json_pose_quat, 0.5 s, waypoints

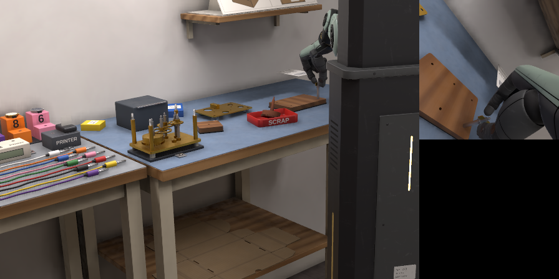R 713 -108 79, 26 -26 -93, 91 39 14, 6, tips 20 38 149, 21 74 150, 8 52 90, -13 48 80. Base. Camera -1269 537 510, 95 -14 -29, -15 -99 -4
{"arm": {"position": [0.713, -0.108, 0.079], "rotation": [0.183, 0.552, 0.812, -0.037], "gripper": 0.006, "thumb": [0.020, 0.038, 0.149], "index": [0.021, 0.074, 0.150], "middle": [0.008, 0.052, 0.090], "ring": [-0.013, 0.048, 0.080]}, "base": [0.000, 0.000, 0.000]}

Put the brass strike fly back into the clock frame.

{"arm": {"rotation": [0.183, 0.549, 0.815, -0.036], "gripper": 0.000, "thumb": [0.020, 0.044, 0.149], "index": [0.022, 0.069, 0.150], "ring": [-0.014, 0.048, 0.080]}}
